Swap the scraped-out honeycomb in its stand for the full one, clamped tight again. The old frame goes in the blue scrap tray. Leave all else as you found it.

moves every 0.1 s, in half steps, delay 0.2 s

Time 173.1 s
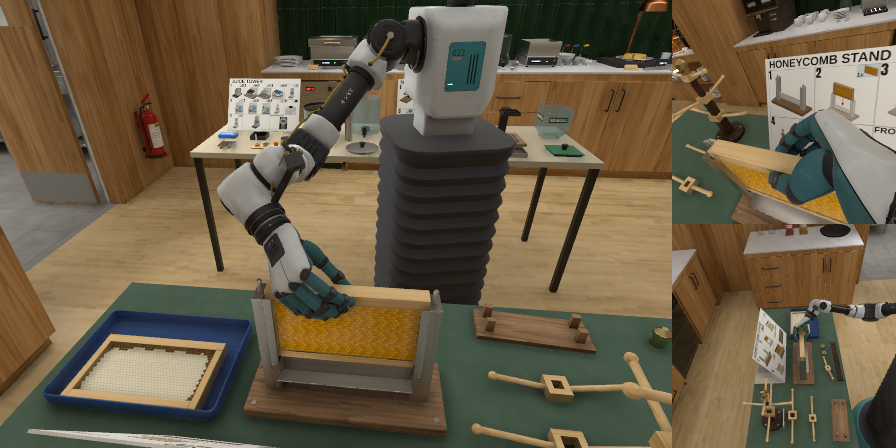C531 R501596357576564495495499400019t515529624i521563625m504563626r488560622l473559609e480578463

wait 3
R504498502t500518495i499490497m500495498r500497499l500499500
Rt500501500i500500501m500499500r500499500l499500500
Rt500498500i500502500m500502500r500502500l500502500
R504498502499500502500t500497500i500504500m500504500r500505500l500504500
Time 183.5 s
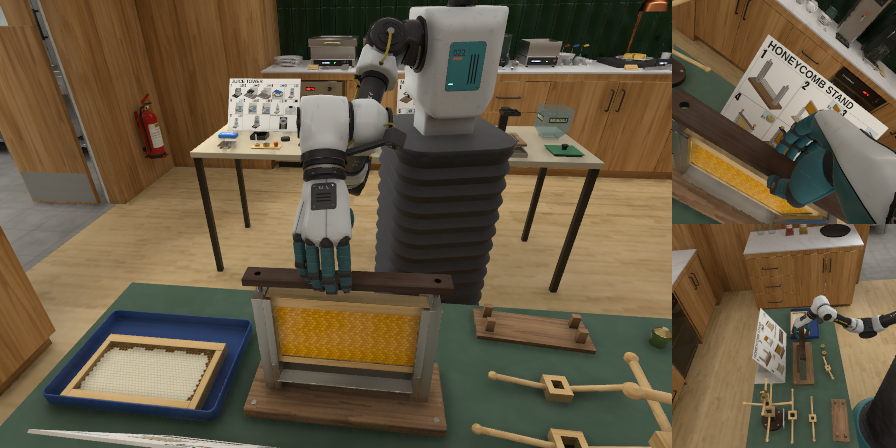C531 R500587357509600497493498400027t515524624i521566625m504566625r488565621l473563610e504583449

R504506502
R501506503
R501508503
R501508503
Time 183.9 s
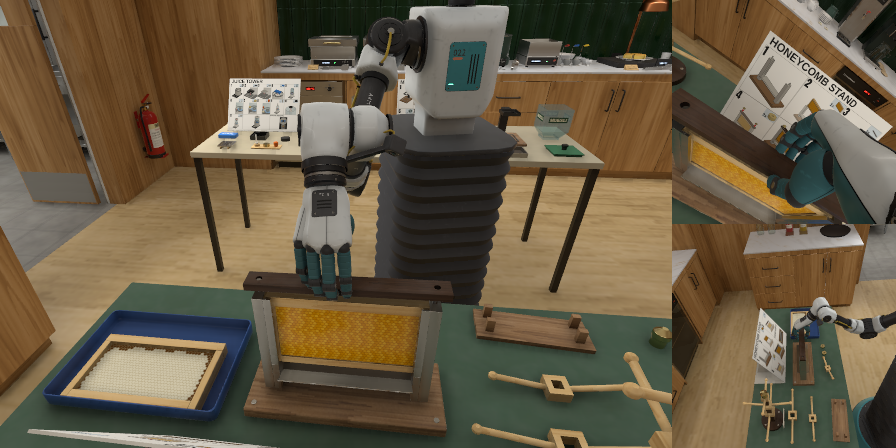C531 R500589357509600497493498400027t515524624i521566625m504566625r488565621l473563610e505584450

R504508502
R504508502
R503508504
R501504503
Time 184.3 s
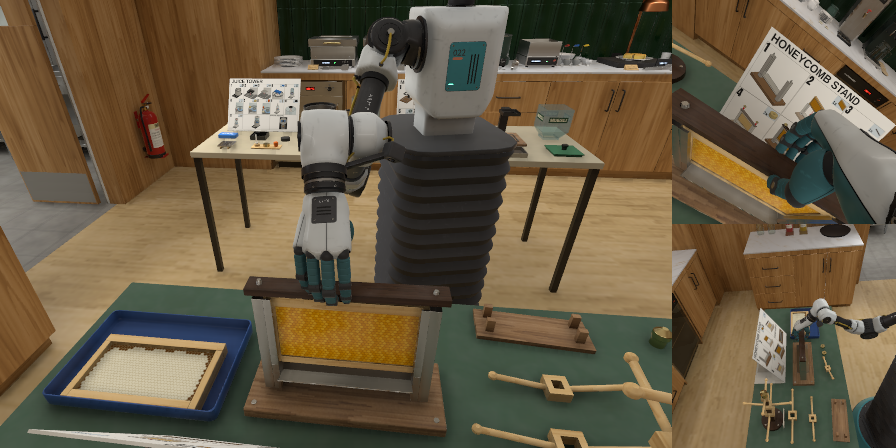C531 R500592357509600497493498400027t515524624i521566625m504566625r488565621l473563610e505585451

R501496503
hold
hold
hold
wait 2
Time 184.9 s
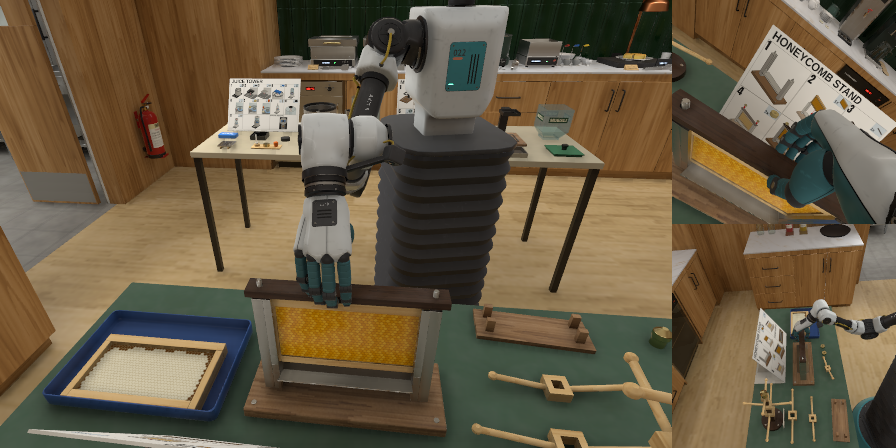C531 R500593357509600497493498400027t515524624i521566625m504566625r488565621l473563610e505585451

Rt500520494i499489496
Rt500518496i499490498m501496499
Rt499504500i500502501m501505500r500493496l500498499
Rt499487503i501520503m501515503r501480482l504486491
Rt499470501i502531501m501530502r502473461l507475472
Rt499467498i502529499m502534500r503476453l505480460
Rt501477496i501519496r503482456l502491464
Rt501489497i501511497m501512497l499501479
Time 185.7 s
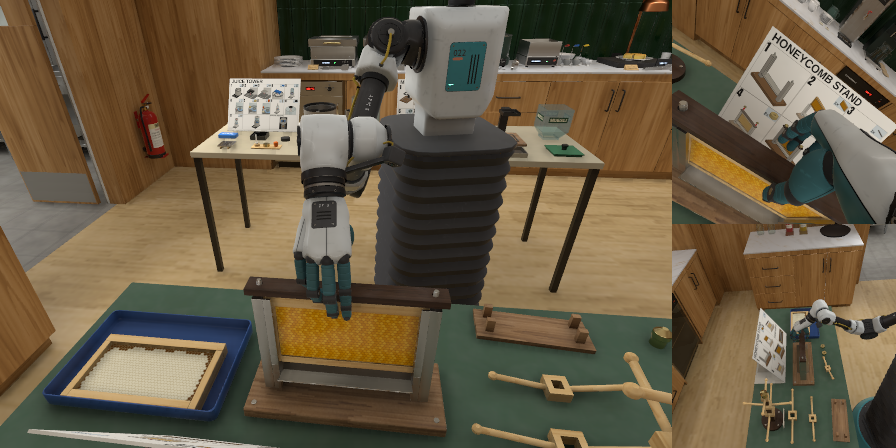C531 R500593356509600497494498400070t514504627i522591628m505588628r489547599l479541590e505585451

Rt501497499m500504499l500501494
Rt500504501i501501499m500499499r500500497l500501496
R504482502t500516501i500488500m500488500
R505460512499500502500t500516501r500500499
